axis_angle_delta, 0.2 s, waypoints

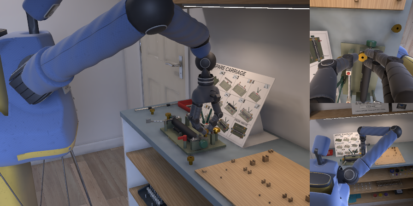R 689 -253 94, 0 1 -100, -97 -22 -1, 13, tips 0 -19 176, 15 17 177, -15 17 177. Base. Camera 323 -1454 597, 13 94 -30, 99 -15 -5

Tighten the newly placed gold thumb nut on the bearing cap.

position: 0.0 -0.2 0.0; rotation: 0.01 0.02 -1.00 25.0; gripper: 0.1; thumb: 0.0 0.9 -0.4; index: 0.0 -0.5 -0.2; middle: 0.0 -0.7 -0.3
base: 0.0 0.0 0.0
